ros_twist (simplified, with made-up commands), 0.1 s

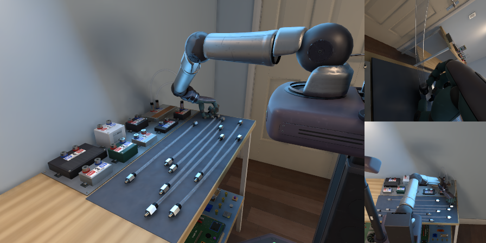R 477 -345 6, -40 -4 -92, -55 -79 27, 15, tips 17 26 107, 17 68 108, 6 43 74, -10 40 66, -22 39 59. Base. Camera 85 650 451, 46 -79 -40, -87 -49 -3

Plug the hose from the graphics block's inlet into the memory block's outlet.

twist: {linear: {x: 0.000, y: 0.000, z: 0.000}, angular: {x: 0.00, y: 0.00, z: 0.00}}
gripper: {position: 0.010}
thumb: {thumb_x: 0.000, thumb_y: 0.000, thumb_z: 0.000}
index: {index_x: 0.001, index_y: -0.009, index_z: 0.000}
middle: {middle_x: 0.000, middle_y: 0.000, middle_z: 0.000}
ring: {ring_x: 0.000, ring_y: 0.000, ring_z: 0.000}
little: {little_x: 0.000, little_y: 0.000, little_z: 0.000}
cmd_vel: {linear: {x: 0.000, y: 0.000}, angular: {z: 0.00}}
